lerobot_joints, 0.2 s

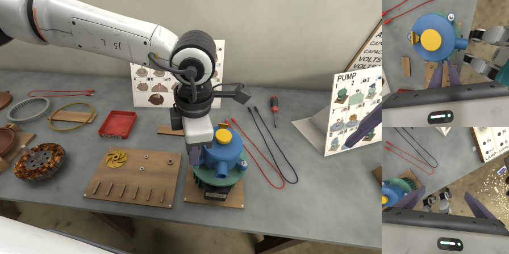R joints 107 62 -81 114 -72 108 -94, 380 -280 308, 0 0 -100, -50 -86 0, 128. L joints 109 27 -106 113 -77 77 16, 380 78 184, 0 0 -100, -91 -41 0, 18. Torso joints 373. Base. Head 15 48. Camera 146 21 560, 65 17 -74, 26 -97 0
{"right_j1.pos": 107.0, "right_j2.pos": 61.8, "right_j3.pos": -81.2, "right_j4.pos": 114.5, "right_j5.pos": -72.2, "right_j6.pos": 107.9, "right_j7.pos": -93.7, "right_grip.pos": 100, "left_j1.pos": 108.9, "left_j2.pos": 27.4, "left_j3.pos": -105.9, "left_j4.pos": 113.4, "left_j5.pos": -77.1, "left_j6.pos": 77.2, "left_j7.pos": 16.3, "left_grip.pos": 14, "t1.pos": 372.8, "forward.pos": 0.0, "left.pos": 0.0, "turn_left.pos": 0.0, "pan.pos": 15.1, "tilt.pos": 47.9}

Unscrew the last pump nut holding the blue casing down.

{"right_j1.pos": 107.1, "right_j2.pos": 61.7, "right_j3.pos": -81.2, "right_j4.pos": 114.4, "right_j5.pos": -72.1, "right_j6.pos": 107.9, "right_j7.pos": -93.7, "right_grip.pos": 100, "left_j1.pos": 107.3, "left_j2.pos": 27.7, "left_j3.pos": -104.2, "left_j4.pos": 112.5, "left_j5.pos": -78.0, "left_j6.pos": 78.7, "left_j7.pos": -11.1, "left_grip.pos": 14, "t1.pos": 372.6, "forward.pos": 0.0, "left.pos": 0.0, "turn_left.pos": 0.0, "pan.pos": 15.3, "tilt.pos": 47.8}
